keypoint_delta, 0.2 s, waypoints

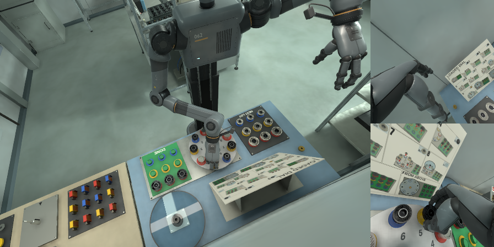R 32 887 333, -1 100 0, -17 0 -99, 40, tips 17 17 123, 26 74 125, 6 73 124, -13 40 64. L 397 442 439, 0 100 0, -24 0 97, 96, tips 17 13 122, 29 -106 123, 6 -107 125, -13 -40 67. Base. Camera 932, -11 83 54, 99 14 0

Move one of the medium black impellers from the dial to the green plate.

R460470501498500483502500513t501514498i499493499m500494498r500500496 L500500500t500500500r500500501 B501500500
